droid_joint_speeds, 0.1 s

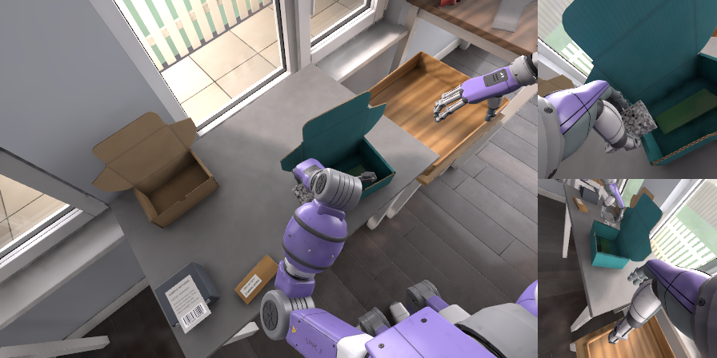R joints 54 75 -17 110 100 -70 -32, 451 -307 163, 0 0 -100, 56 83 0, 96, tips 15 -13 123, 21 105 124, 4 106 125, -13 107 121. L joints 64 28 -36 125 21 -105 46, 495 113 114, 0 0 -100, -100 -1 0, 50, tips 15 -10 124, 21 -75 126, 4 -76 126, -13 -77 122. Torso joints 387. Base. Camera 229 276 795, 45 -8 -89, -44 -89 -14

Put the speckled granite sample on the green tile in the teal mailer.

[0.00, 0.00, 0.00, 0.00, 0.00, 0.00, 0.00, 0.00, 0.000, 0.000, 0.000, 0.000, 0.000, 0.000, 0.000, 0.000, 0.000, 0.000, 0.000, 0.000, 0.21, -0.52, -0.38, -0.29, -0.35, -0.15, 0.17, 0.62, 0.000, 0.000, 0.000, 0.000, 0.000, 0.000, 0.000, 0.000, 0.000, 0.000, 0.000, 0.000, 0.000, 0.000, 0.000, 0.00]
